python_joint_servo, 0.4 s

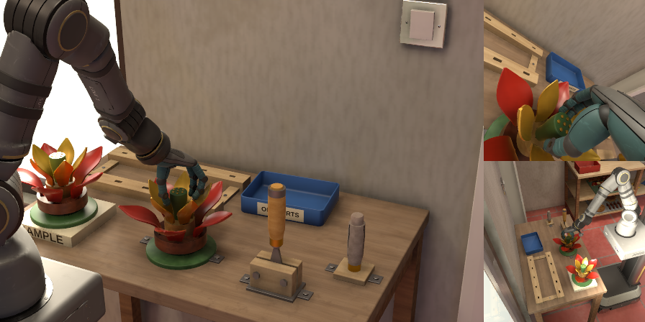R joints 46 21 46 130 86 -29 -72, 466 -62 918, 1 -1 -100, 86 -51 1, 42, tips 12 12 105, 18 67 106, 3 66 105. Torso joints 574. Base. Camera -608 -730 1592, 81 40 -43, 44 -90 -1
arm.servo_j([0.811, 0.366, 0.794, 2.263, 1.494, -0.500, -1.255])
arm.gripper.move(0.042)
arm.move_thumb(0.012, 0.012, 0.105)
arm.move_index(0.018, 0.067, 0.106)
arm.move_middle(0.003, 0.066, 0.105)
torso.move(0.574)
base.move(0.000, 0.000, 0.000)

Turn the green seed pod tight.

arm.servo_j([0.876, 0.426, 0.539, 2.092, 0.832, 0.444, -1.732])
arm.move_index(0.018, 0.066, 0.106)
